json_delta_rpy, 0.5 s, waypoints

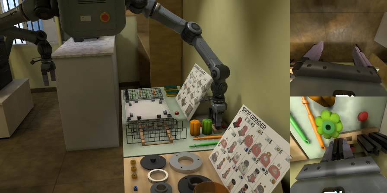R -238 -615 59, 0 0 -100, 100 -10 0, 28. L 250 310 251, 0 0 -100, 96 -28 0, 94. Base. Camera -1559 19 742, 93 -16 -34, -19 -98 -4

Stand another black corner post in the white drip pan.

{"right": {"position": {"x": -1.2, "y": -1.1, "z": 0.0}, "grip": 0.00}, "left": {"position": {"x": 0.2, "y": -0.2, "z": 0.0}}}
